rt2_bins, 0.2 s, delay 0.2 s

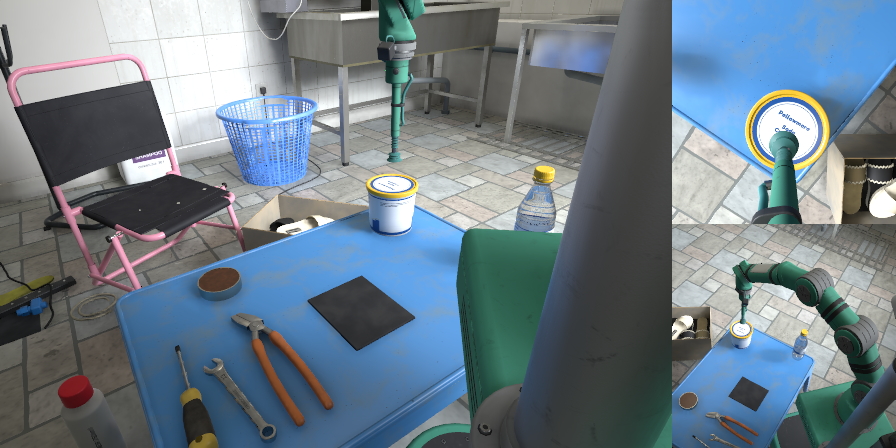R 661 289 567, -1 -1 -100, 0 100 -1, 40. Camera -199 245 889, 86 18 -49, 18 -98 -4

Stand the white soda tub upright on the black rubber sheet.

0 128 128 126 128 128 128 0
